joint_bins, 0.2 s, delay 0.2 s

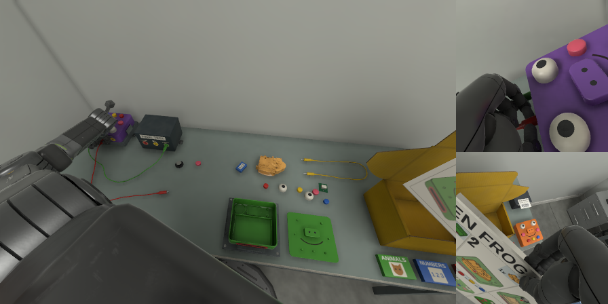R joints 161 67 -114 98 -80 115 -125, 316 -405 572, -19 11 -97, 84 -49 -22, 0, tips 17 41 124, 24 53 125, 5 52 124, -13 50 122, -27 51 108. L joints -7 63 2 61 25 -69 109, 245 792 32, 14 14 -98, 47 -88 -5, 0, tips 15 -37 105, 19 -57 108, 7 -45 63, -10 -43 56, -22 -41 51. Torso joints 379. Base. Head 30 52. Camera 51 38 664, 54 31 -79, 50 -87 0

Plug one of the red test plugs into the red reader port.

128 128 128 128 128 128 128 0 128 128 128 128 128 128 127 129 128 128 127 127 128 128 128 128 128 128 128 128 128 128 0 128 128 128 128 128 128 128 128 128 128 128 128 128 128 128 128 128 128 128 128 128
